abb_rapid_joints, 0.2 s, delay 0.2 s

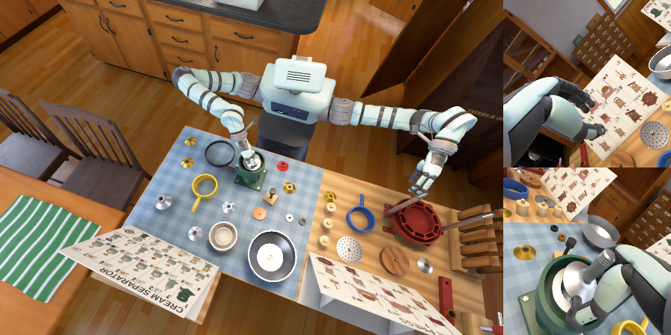R joints 133 79 -85 123 115 -61 68, 516 -76 164, -13 23 -96, 86 50 1, 33, tips 14 9 92, 13 71 93, 5 38 52. L joints 135 113 -66 95 126 -91 40, 538 443 360, 33 -3 -94, -94 7 -34, 28, tips 13 -19 105, 20 -60 105, 6 -60 106. Torso joints 62. Base. Camera 962 53 970, -45 -13 -88, -33 94 3
T_ROB_R: MoveAbsJ [133.2,79.3,-85.5,122.7,114.7,-60.6,68.2], vmax, fine, tool0;
T_ROB_R: g_MoveTo 32.6;
T_ROB_R: Set_thumb [14.2,9.3,91.7];
T_ROB_R: Set_index [12.6,71.1,92.9];
T_ROB_R: Set_middle [5.1,37.8,52.5];
T_ROB_L: MoveAbsJ [135.1,112.8,-66.5,95.0,126.0,-91.4,40.0], vmax, fine, tool0;
T_ROB_L: g_MoveTo 27.9;
T_ROB_L: Set_thumb [12.9,-19.2,104.7];
T_ROB_L: Set_index [19.7,-59.6,104.9];
T_ROB_L: Set_middle [5.7,-59.9,105.5];
Set_torso [61.9];
Set_base [0.0,0.0,0.0];

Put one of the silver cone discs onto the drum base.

T_ROB_R: MoveAbsJ [134.1,79.2,-84.9,121.8,116.6,-61.8,67.8], vmax, fine, tool0;
T_ROB_R: g_MoveTo 36.9;
T_ROB_R: Set_thumb [13.9,5.2,95.9];
T_ROB_R: Set_index [12.4,74.7,97.1];
T_ROB_R: Set_middle [5.1,37.8,54.5];
T_ROB_L: Set_thumb [12.9,-19.3,104.8];
T_ROB_L: Set_middle [5.7,-59.8,105.5];
Set_base [0.0,-0.1,0.0];
